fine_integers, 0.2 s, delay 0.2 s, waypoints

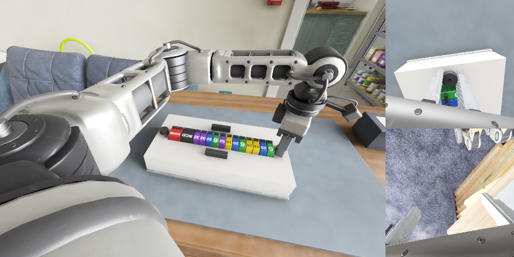R 298 -358 300, 0 0 -100, 0 100 0, 110. L 471 141 86, 0 0 -100, -97 -24 0, 24. Base. Head 49 40. Camera 96 64 409, 51 58 -64, 75 -66 0
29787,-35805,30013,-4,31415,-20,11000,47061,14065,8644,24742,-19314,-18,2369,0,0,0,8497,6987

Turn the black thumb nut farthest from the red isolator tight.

29795,-35797,30015,-4,31416,-22,11000,47013,14075,8636,24437,-19695,-17,3368,4,-27,-12,8481,6987
